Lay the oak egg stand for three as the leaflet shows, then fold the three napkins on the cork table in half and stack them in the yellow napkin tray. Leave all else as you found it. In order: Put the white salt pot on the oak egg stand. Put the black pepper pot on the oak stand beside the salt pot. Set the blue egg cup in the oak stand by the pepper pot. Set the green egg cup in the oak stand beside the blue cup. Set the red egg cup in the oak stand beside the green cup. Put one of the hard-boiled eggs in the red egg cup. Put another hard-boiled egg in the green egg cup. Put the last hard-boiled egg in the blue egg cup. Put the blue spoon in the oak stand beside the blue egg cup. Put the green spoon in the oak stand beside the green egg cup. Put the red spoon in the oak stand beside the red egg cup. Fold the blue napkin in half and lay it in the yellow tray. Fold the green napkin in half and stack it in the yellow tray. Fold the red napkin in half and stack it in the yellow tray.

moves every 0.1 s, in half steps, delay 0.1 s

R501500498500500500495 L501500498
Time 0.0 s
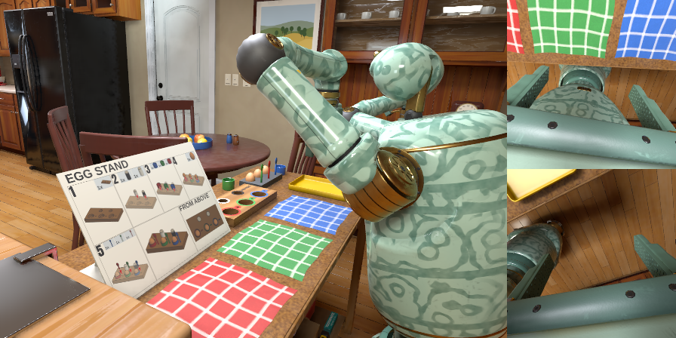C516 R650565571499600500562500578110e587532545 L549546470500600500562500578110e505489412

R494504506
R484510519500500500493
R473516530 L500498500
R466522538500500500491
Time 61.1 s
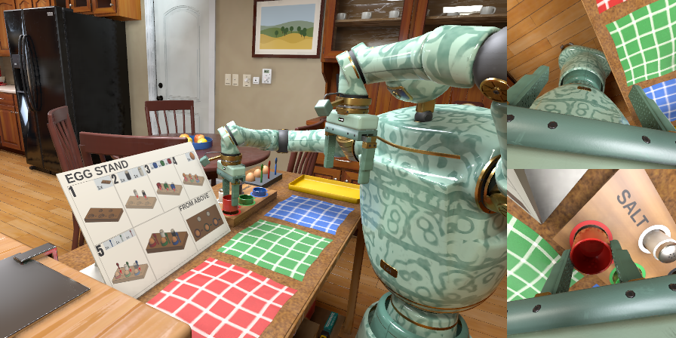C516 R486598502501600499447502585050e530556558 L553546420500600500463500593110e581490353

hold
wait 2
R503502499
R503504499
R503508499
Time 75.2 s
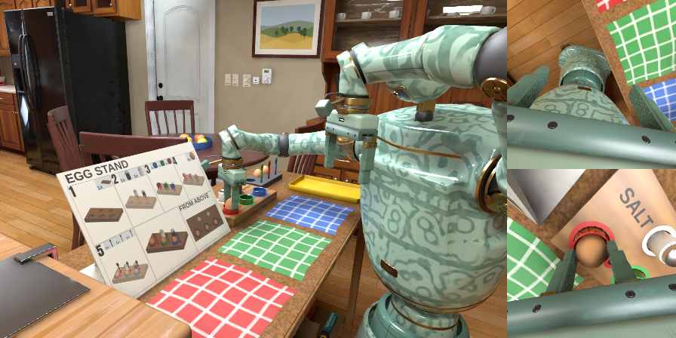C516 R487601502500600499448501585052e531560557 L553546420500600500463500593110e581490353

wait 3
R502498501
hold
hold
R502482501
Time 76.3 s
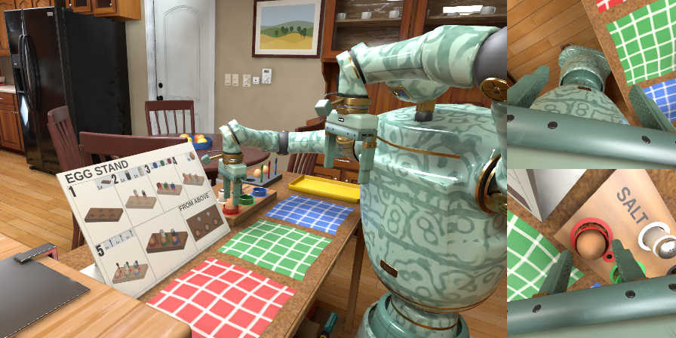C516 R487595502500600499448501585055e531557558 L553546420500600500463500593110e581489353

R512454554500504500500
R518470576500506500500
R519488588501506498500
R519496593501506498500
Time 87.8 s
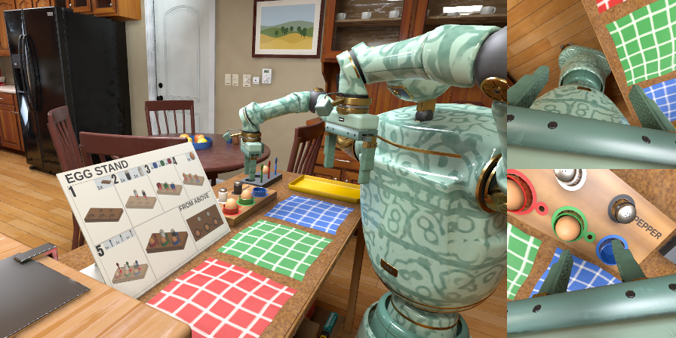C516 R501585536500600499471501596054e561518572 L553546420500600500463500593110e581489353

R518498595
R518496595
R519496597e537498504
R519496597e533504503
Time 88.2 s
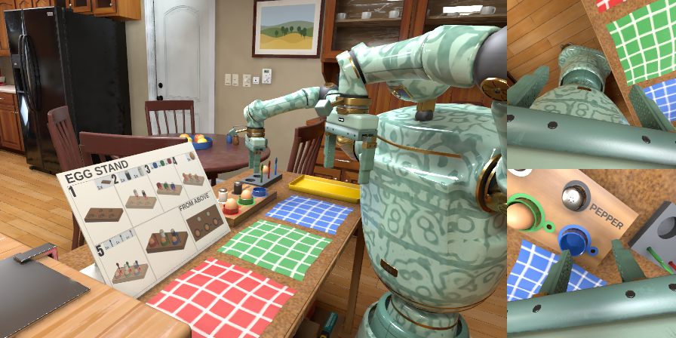C516 R505585559500600498471501596054e574513573 L553546420500600500463500593110e581489353

R517496596e526506504
R517496596e521506503
R519496597e516508505
R519498597e510510503
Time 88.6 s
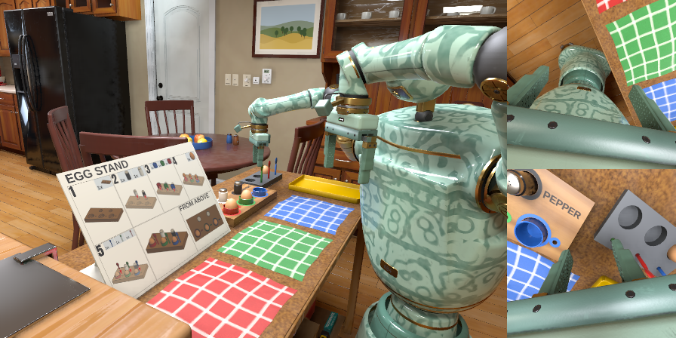C516 R508584579499600498471501596054e579515574 L553546420500600500463500593110e581489353

R519496597e504512505
R517496596e497516505
R516496594e491518507
R516498594e484522507
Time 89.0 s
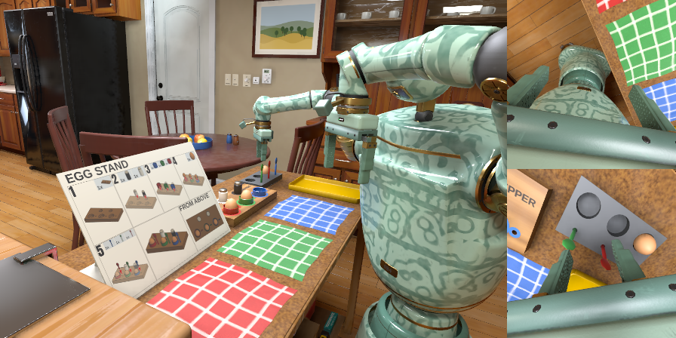C516 R512584599499600498471501596054e579518575 L553546420500600500463500593110e581489353

R517498596e478524506
R517506592e471530506
R515518584
R512540558
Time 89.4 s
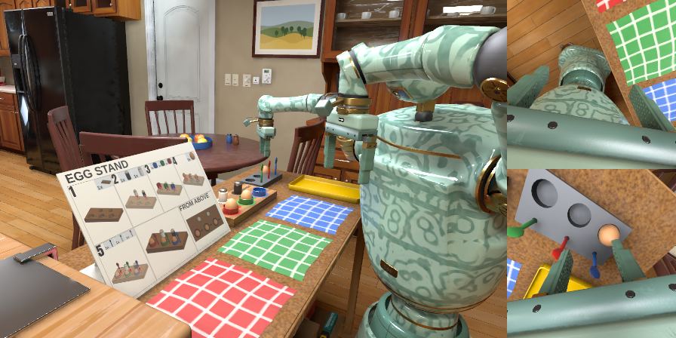C516 R515584616499600498471501596054e576522576 L553546420500600500463500593110e581490353

R508560533
R506568513503500499500
R504562505
R502550501
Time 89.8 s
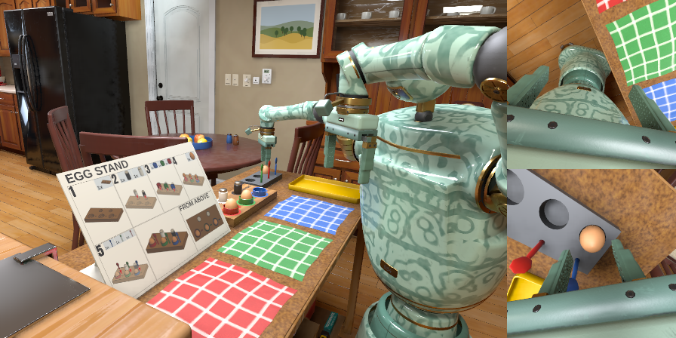C516 R517597623499600499471501596054e571529577 L553546420500600500463500593110e581490353

R500540500
R500530500
R500520500
R500510500
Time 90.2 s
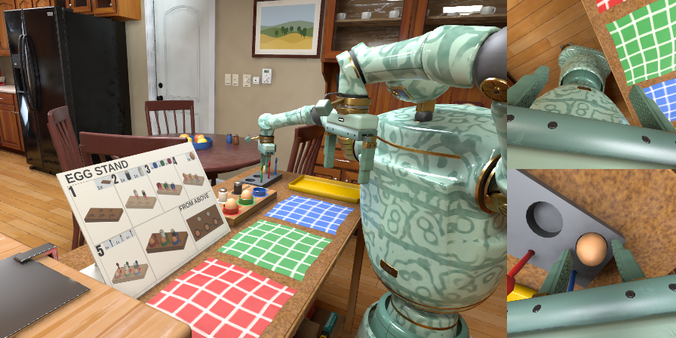C516 R517605623499600499471500596054e570532577 L553546420500600500463500593110e581490353

hold
hold
hold
R500498500500500500497
hold
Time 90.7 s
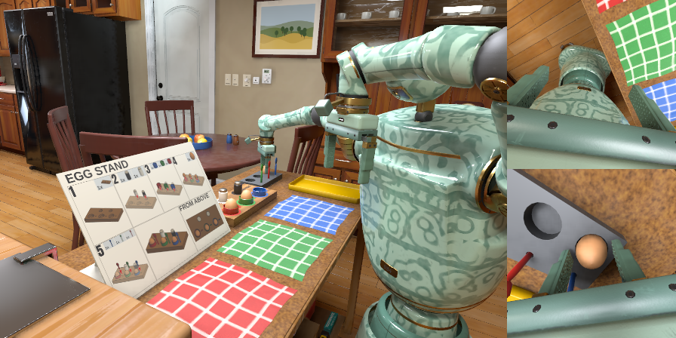C516 R516605623499600500471500596054e569532577 L553546420500600500463500593110e581490353

R501500498500500500497
hold
R502500501500500500497
R502498501
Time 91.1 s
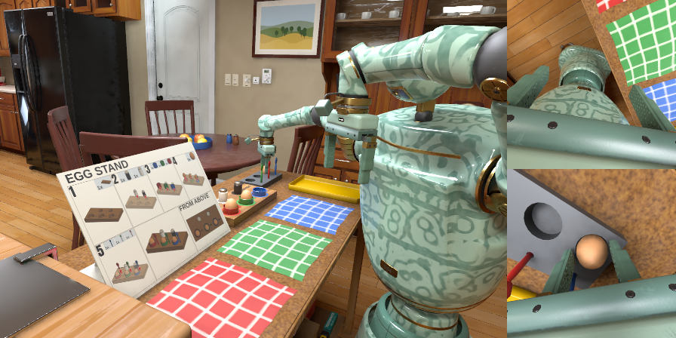C516 R516606623499600500471500596045e570532577 L553546420500600500463500593110e581490353

R500498500500500500497
hold
R500500500500500500497
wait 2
R501500498500500500497
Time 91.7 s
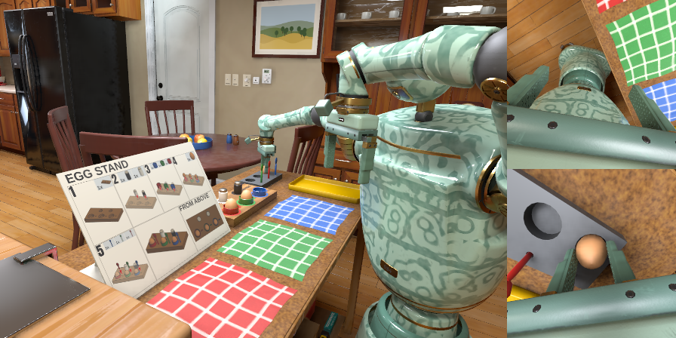C516 R516605623500600500471500596041e569532577 L553546420500600500463500593110e581490353

hold
hold
R502500501
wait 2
R500482500
R500464500
R503450499
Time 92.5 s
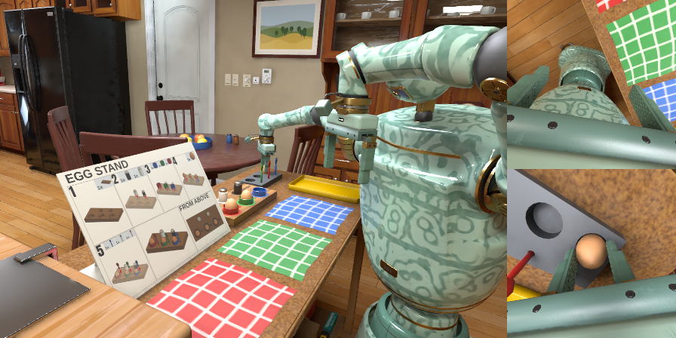C516 R516602623500600499471500596041e570531577 L552546420500600500463500593110e581490353

R503444499
R500436500
R500430500
R501424494
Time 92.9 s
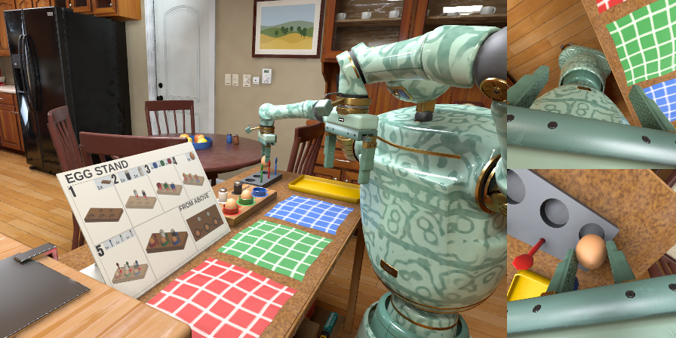C516 R516591623499600500471500596041e571528577 L553546420500600500463500593110e581490353

R500422484
R497440459
R495464434
R494484417
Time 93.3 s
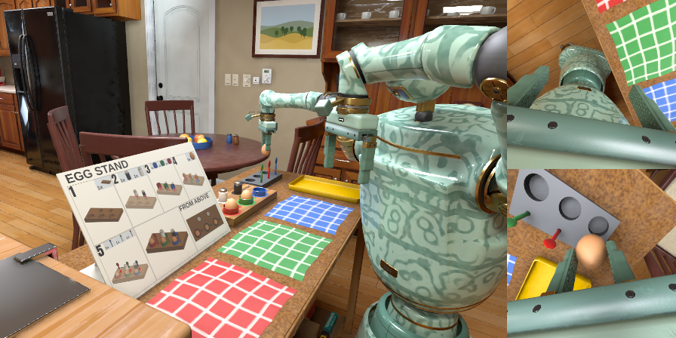C516 R516578617500600500471500596041e574521576 L553546420500600500463500593110e581489353

R493494410
R492500409e529480494
R492500409
R493500410
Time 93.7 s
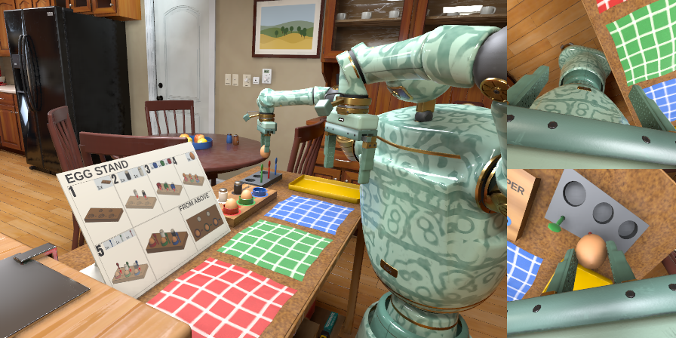C516 R514576599500600500471500596041e582515574 L553546420500600500463500593110e581489353

R493500410
R493500410
R493500410
R492500409e496488495
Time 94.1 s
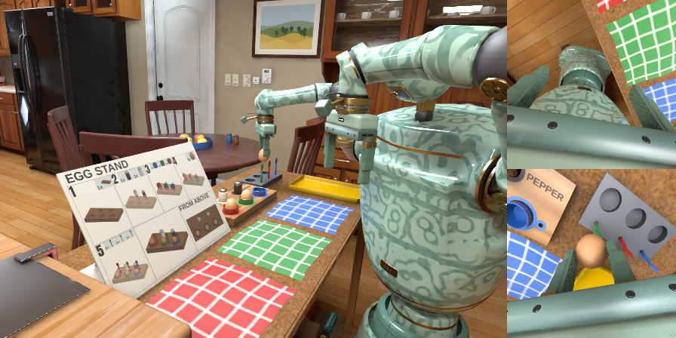C516 R513576578500600500471500596041e584509572 L553546420500600500463500593110e581489353

R492500409e490492497
R493500410
R493500410
R492502412
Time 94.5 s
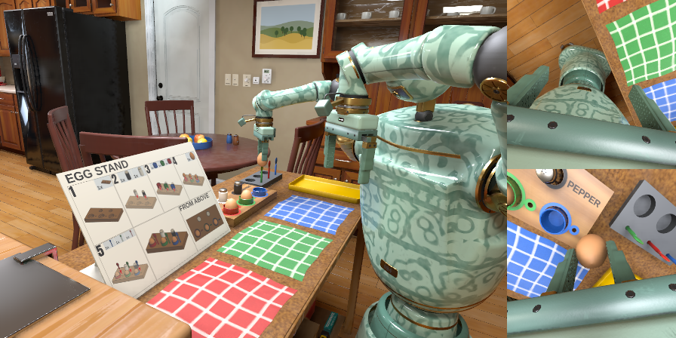C516 R511576560500600500471500596041e581507571 L553546420500600500463500593110e581489353

R492508416
R493524433
R496540456
R498548476e481528512
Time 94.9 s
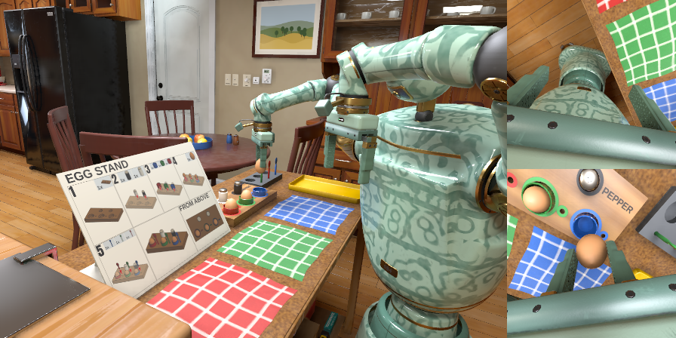C516 R510580547501600500471500596041e577506570 L553546420500600500463500593110e581489353

R501548491e487526511
R502542497
R501534498
R500524500
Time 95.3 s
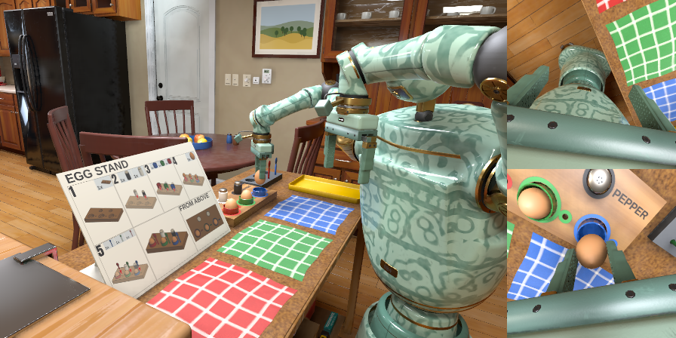C516 R510590545501600499471501596041e573511572 L553546420500600500463500593110e581489353

R502518501
R502510501
hold
hold
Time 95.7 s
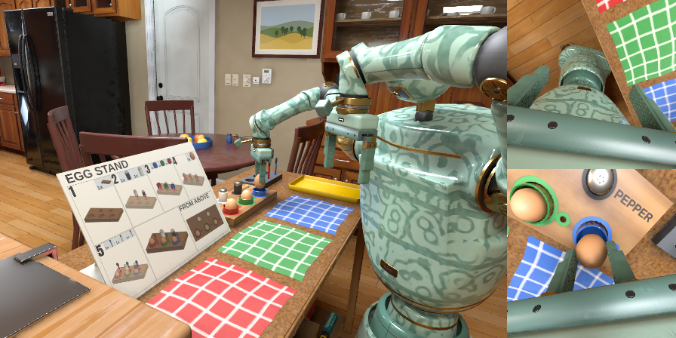C516 R510593545501600499471501596041e572512572 L553546420500600500463500593110e581489353

hold
R500504500
R501512498
R501518498
R502520501
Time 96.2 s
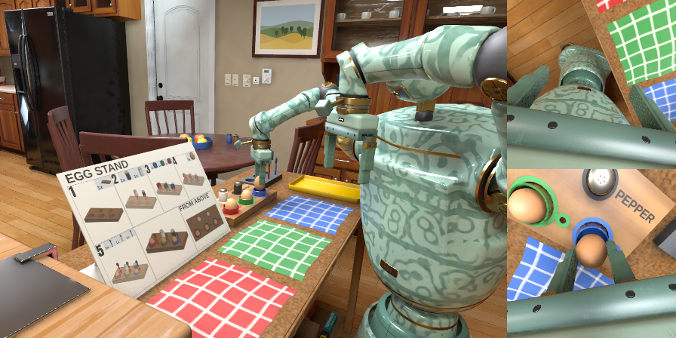C516 R510594545501600499471501596041e572512573 L553546420500600500463500593110e581489353

R502520501
R500518500
R501516498
R502512501
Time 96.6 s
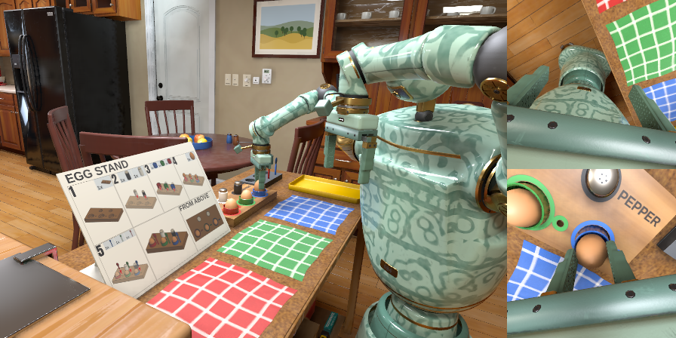C516 R510599545501600499471501596041e570514573 L553546420500600500463500593110e581489353

R502510501
R500506500
hold
hold
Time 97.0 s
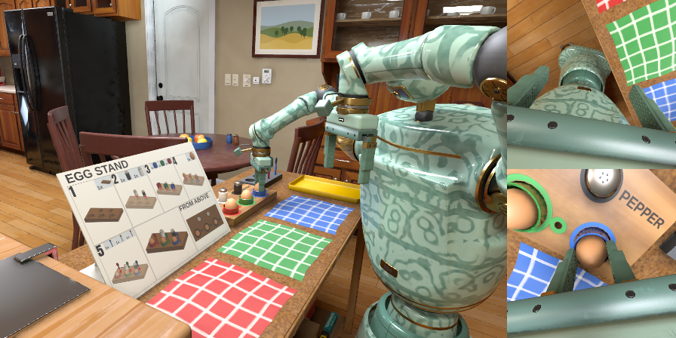C516 R510601545501600499471501596041e569515573 L553546420500600500463500593110e581489353

R501500498500500500511
hold
hold
hold
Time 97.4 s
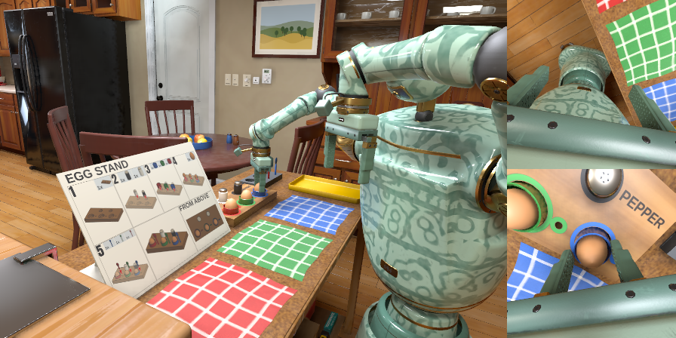C516 R510601545501600499471501596052e569515573 L553546420500600500463500593110e581489353

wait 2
R502482501
R502464501
R501446505e523484497
R506442513500498500497e530482497
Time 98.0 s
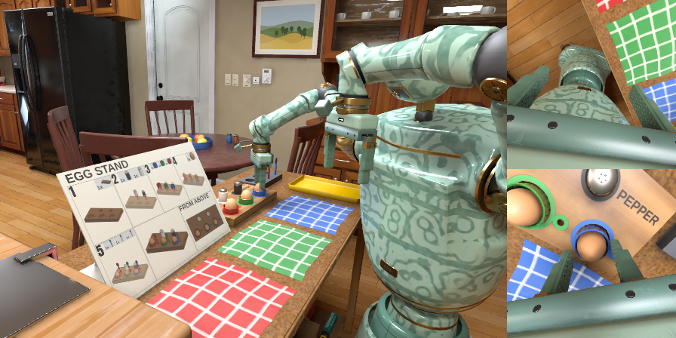C516 R510596545501600499471501596052e571513573 L553546420500600500463500593110e581489353

R513450536500488500500e540482499
R520462556500478500497e549488499
R527474576500472500500e555498502
R532482587500468500497
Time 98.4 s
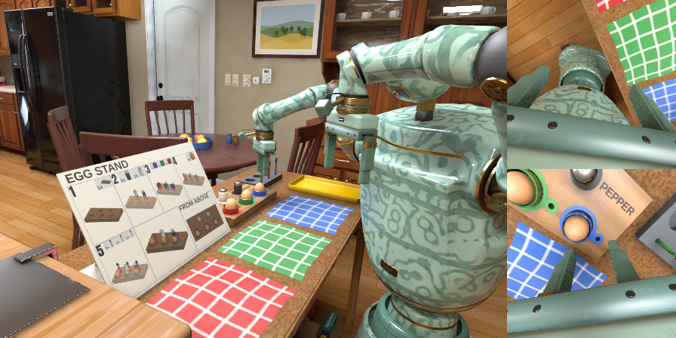C516 R513586553500600499461501592045e579510572 L553546420500600500463500593110e581489353

R533484592500466500500
R534486595500466500497
R531486596503466499500
R529490596503468499497e529526506
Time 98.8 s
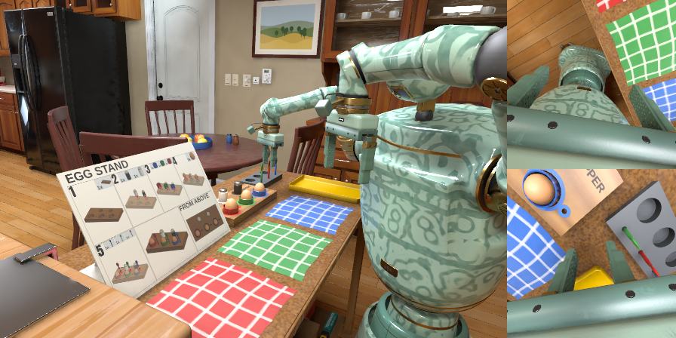C516 R519583573499600498440501580039e590512573 L553546420500600500463500593110e581489353

R525492599503470499500e518532509
R522496599500472500497
R520498598501474498500
R519498597501474498497
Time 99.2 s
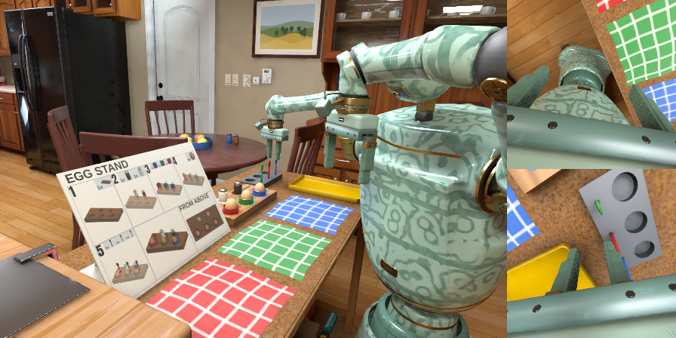C516 R525582596499600498423501563033e594519575 L553546420500600500463500593110e581489353

R516500594503474499500
R514504585502476501500
R511518567503482499500
R507534546503488499500
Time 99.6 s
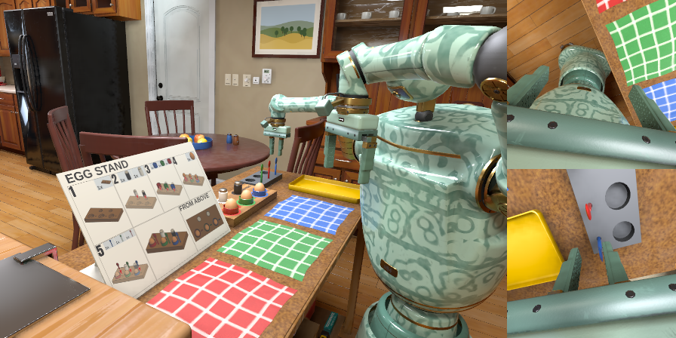C516 R528582612499600498414500551030e591523576 L553546420500600500463500593110e581489353

R502542524
R501542510e500526504
R501534503
R498524499
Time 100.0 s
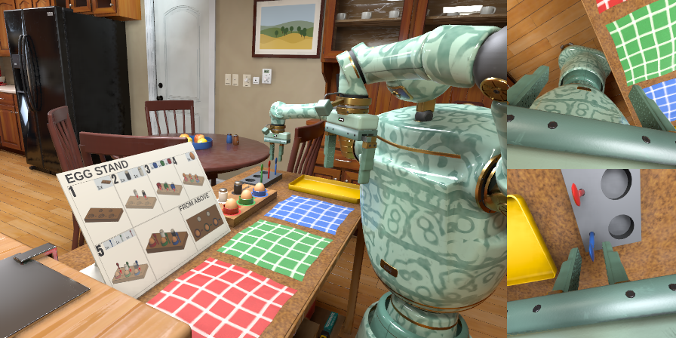C516 R528591616500600499412500548030e589529577 L553546420500600500463500593110e581489353

R499512497
hold
hold
hold
R503508502500500500497
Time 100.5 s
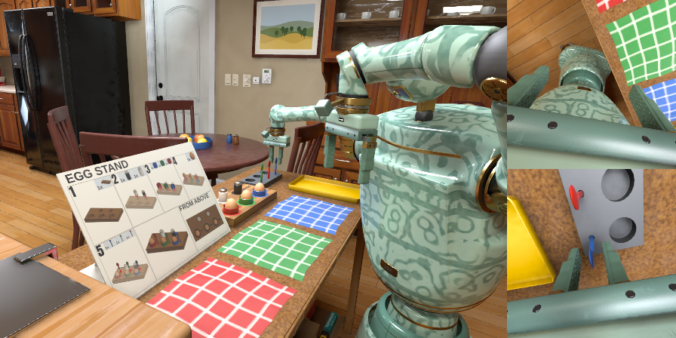C516 R528593616499600499412500548030e589530578 L553546420500600500463500593110e581489353

R503518502
R503524502500500500497
R502524501
R502520501500500500497
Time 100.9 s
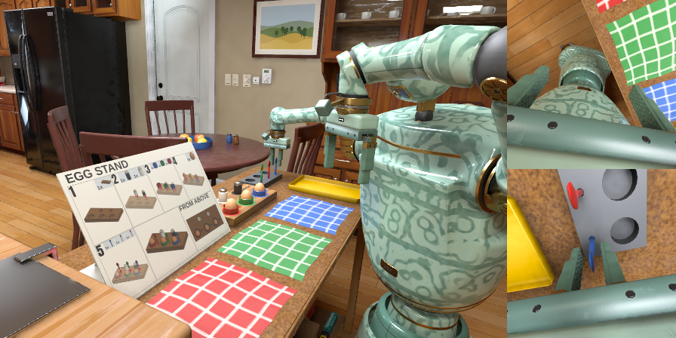C516 R529597617500600499412500548026e589531578 L553546420500600500463500593110e581489353

R502516501
R500508500500500500497
hold
hold
